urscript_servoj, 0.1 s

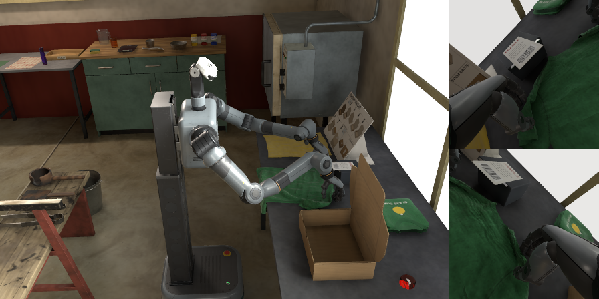R joints 35 19 -25 83 23 -82 23, 652 -144 32, -20 -2 -98, 97 15 -20, 34, tips 17 22 123, 26 72 124, 6 72 124, -15 72 121. L joints 41 34 -41 86 38 -75 32, 655 148 34, -19 4 -98, -96 18 20, 34, tips 17 -22 124, 26 -72 125, 6 -72 125, -15 -72 121. Torso joints 633. Base. Camera 169 -1769 1210, 0 88 -48, 100 -2 -4
servoj([0.6103, 0.3347, -0.4337, 1.4490, 0.4098, -1.4253, 0.3987]) # right
rq_move(165) # right
set_thumb([0.017, 0.022, 0.123]) # right
set_index([0.026, 0.072, 0.124]) # right
set_middle([0.006, 0.072, 0.124]) # right
set_ring([-0.015, 0.072, 0.121]) # right
servoj([0.7214, 0.5875, -0.7115, 1.4930, 0.6619, -1.3064, 0.5672]) # left
rq_move(166) # left
set_thumb([0.017, -0.022, 0.124]) # left
set_index([0.026, -0.072, 0.125]) # left
set_middle([0.006, -0.072, 0.125]) # left
set_ring([-0.015, -0.072, 0.121]) # left
set_torso([0.633])
set_base([0.000, 0.000, 0.0000])

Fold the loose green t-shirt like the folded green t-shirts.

servoj([0.6303, 0.3395, -0.4236, 1.4577, 0.4246, -1.4508, 0.3893]) # right
servoj([0.7387, 0.5913, -0.7002, 1.5004, 0.6745, -1.3305, 0.5645]) # left
set_thumb([0.017, -0.021, 0.124]) # left
